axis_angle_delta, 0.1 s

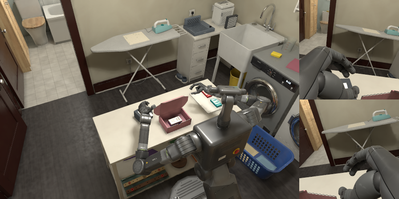R 544 -198 1022, 43 69 -58, 90 -33 27, 30, tips 15 24 125, 24 69 125, 6 70 125, -10 40 66, -22 39 59. L 546 186 1022, 42 -70 -58, -91 -32 -28, 24, tips 15 -27 124, 24 -66 125, 6 -66 125, -10 -40 66, -21 -39 59. Base. Camera -550 685 2209, 67 -31 -68, -44 -90 -2

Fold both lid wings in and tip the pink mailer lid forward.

right position: -0.1 1.3 -1.0; gripper: 2.6; thumb: 0.0 0.4 0.0; index: -0.1 -0.2 0.0; middle: 0.0 -0.1 0.0; ring: 0.0 0.0 0.0; little: 0.0 0.0 0.0
left position: -0.1 -1.3 -1.0; gripper: 2.5; thumb: 0.0 0.0 0.0; index: 0.0 0.0 0.0; middle: 0.0 0.1 0.0; ring: 0.0 0.0 0.0; little: 0.0 0.0 0.0
